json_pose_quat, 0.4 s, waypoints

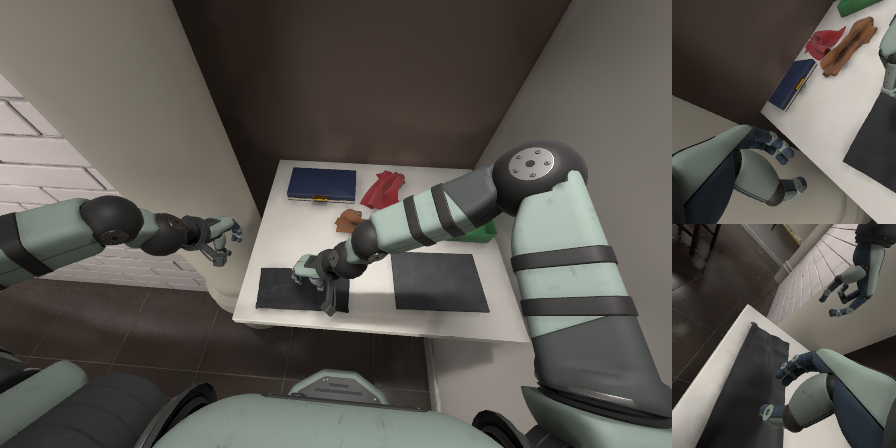R 368 90 70, -2 -3 -100, 38 92 -4, 35, tips 13 15 104, 20 63 105, 5 64 105, -8 34 55. L 420 281 141, -3 0 -100, -99 16 3, 26, tips 13 -20 104, 20 -58 105, 5 -59 105, -8 -33 56. Base. Head 5 54. Camera 127 9 670, 58 5 -81, 8 -100 0
{"right": {"position": [0.368, 0.090, 0.070], "rotation": [0.008, -0.196, -0.980, 0.019], "gripper": 0.035, "thumb": [0.013, 0.015, 0.104], "index": [0.020, 0.063, 0.105], "middle": [0.005, 0.064, 0.105], "ring": [-0.008, 0.034, 0.055]}, "left": {"position": [0.420, 0.281, 0.141], "rotation": [0.011, 0.648, -0.761, -0.008], "gripper": 0.026, "thumb": [0.013, -0.020, 0.104], "index": [0.020, -0.058, 0.105], "middle": [0.005, -0.059, 0.105], "ring": [-0.008, -0.033, 0.056]}, "base": [0.000, 0.000, 0.000], "head": [0.080, 0.949]}

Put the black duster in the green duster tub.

{"right": {"position": [0.378, 0.106, 0.058], "rotation": [0.002, -0.051, -0.999, 0.007], "gripper": 0.036, "index": [0.020, 0.064, 0.105]}, "left": {"position": [0.431, 0.287, 0.152], "rotation": [0.001, 0.637, -0.771, -0.001], "gripper": 0.027, "thumb": [0.013, -0.019, 0.104], "middle": [0.006, -0.060, 0.105], "ring": [-0.008, -0.034, 0.055]}}
